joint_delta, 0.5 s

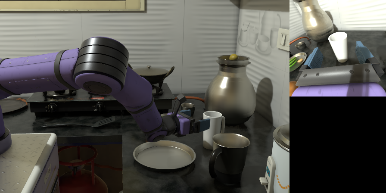R joints 124 75 52 110 -31 -55 142, 375 -784 130, 46 -89 -3, -89 -46 -2, 94. Camera -677 -515 541, 95 -7 -29, -7 -100 0

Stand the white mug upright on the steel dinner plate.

R466539494428486521509501
